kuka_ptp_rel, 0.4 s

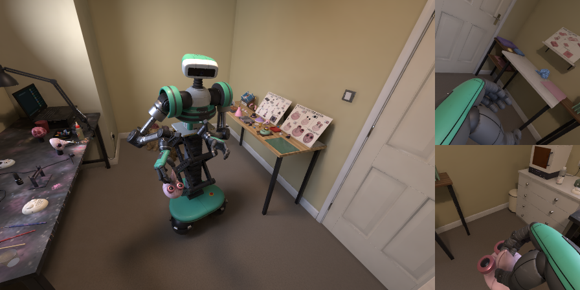R joints -6 44 16 131 19 -83 90, 466 -391 204, 51 25 -82, 42 -91 -1, 25, tips 17 26 124, 24 64 125, 6 68 125, -10 43 56, -22 42 51. L joints 18 -2 -61 113 -54 -82 133, 453 -106 232, 77 -54 -34, -57 -82 1, 43, tips 15 -18 124, 21 -76 126, 4 -76 125, -12 -77 122, -27 -79 109. Torso joints 283. Base. Camera 1104 -639 782, -68 54 -50, 59 81 6

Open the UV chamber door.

R: PTP_REL {A1 0.07, A2 0.03, A3 -0.18, A4 0.37, A5 -0.21, A6 -0.33, A7 0.19}
R: GRIP(10.2)
L: PTP_REL {A1 -0.15, A2 0.30, A3 0.06, A4 0.47, A5 0.05, A6 0.01, A7 -0.02}
L: GRIP(43.5)
SET_base({forward 42.6, left -44.3, turn_left -12.95})
